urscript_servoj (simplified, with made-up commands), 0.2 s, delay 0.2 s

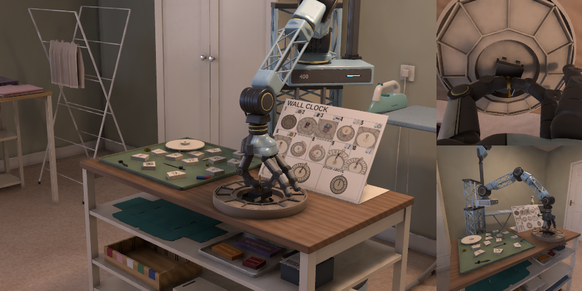R joints 8 66 -27 74 40 48 -103, 810 -318 53, 4 5 -100, 59 81 7, 6, tips 0 -17 158, 30 111 167, 0 12 160, -30 111 167. Torso joints 628. Base. Camera 2711 -592 708, -96 7 -26, 7 100 0
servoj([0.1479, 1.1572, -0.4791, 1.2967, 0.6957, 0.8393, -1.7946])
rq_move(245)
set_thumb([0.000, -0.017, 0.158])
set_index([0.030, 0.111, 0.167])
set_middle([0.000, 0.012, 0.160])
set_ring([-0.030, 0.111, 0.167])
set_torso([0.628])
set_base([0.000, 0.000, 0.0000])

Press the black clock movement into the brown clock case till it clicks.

servoj([0.1495, 1.1742, -0.4773, 1.2890, 0.7055, 0.8305, -1.7991])
rq_move(255)
set_thumb([0.000, -0.015, 0.157])
set_index([0.030, 0.110, 0.168])
set_middle([0.000, 0.008, 0.159])
set_ring([-0.030, 0.110, 0.168])
